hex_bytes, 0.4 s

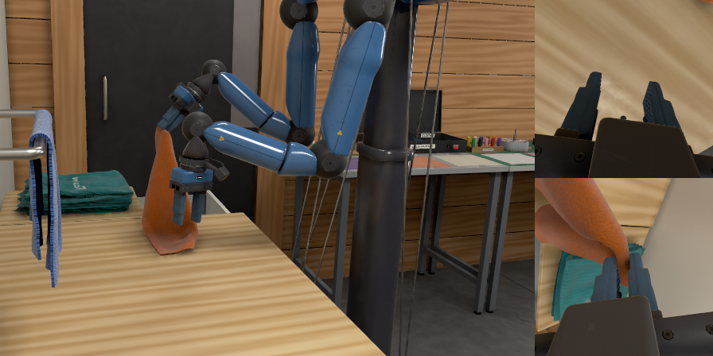R -294 287 1809, -61 73 -29, -44 -62 -64, 13. L -176 447 1425, -10 99 -3, 68 9 72, 45. Base. Camera 1384, 1 23 97, 100 -4 0

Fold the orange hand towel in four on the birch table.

800800800800800800ED190186C8967C17F68E58C4800800800
